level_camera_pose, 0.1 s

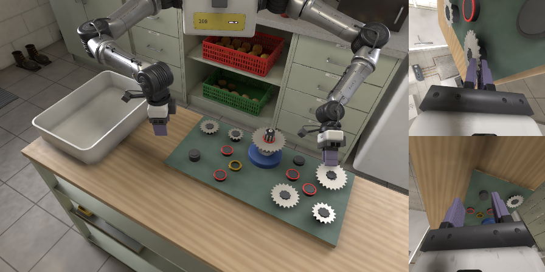R -131 622 647, 0 100 0, 2 0 100, 55. L 424 756 602, -6 57 -82, 4 82 57, 7. Base. Camera 813, 0 72 69, 100 0 0
R467656412500600500502500600055 L606689401494557418504582557007 B500500500

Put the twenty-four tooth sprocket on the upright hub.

R467655412 L606686400494559420505581559000
